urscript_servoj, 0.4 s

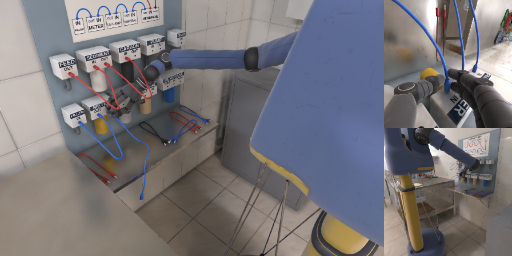R joints 57 19 -70 80 -45 -8 37, 875 213 982, 21 74 -64, -12 67 73, 7, tips 0 -18 177, 15 8 179, -15 16 178. Torso joints 896. Base. Camera -124 678 1644, 58 -58 -57, -69 -73 4
servoj([0.9942, 0.3312, -1.2159, 1.3934, -0.7861, -0.1401, 0.6443])
rq_move(244)
set_thumb([0.000, -0.018, 0.177])
set_index([0.015, 0.008, 0.179])
set_middle([-0.015, 0.016, 0.178])
set_torso([0.896])
set_base([0.000, 0.000, 0.0000])

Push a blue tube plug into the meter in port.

servoj([0.9942, 0.3315, -1.2162, 1.3936, -0.7859, -0.1406, 0.6434])
rq_move(255)
set_thumb([0.000, -0.005, 0.171])
set_index([0.015, -0.003, 0.173])
set_middle([-0.015, 0.005, 0.174])
set_base([0.000, 0.000, -0.0001])
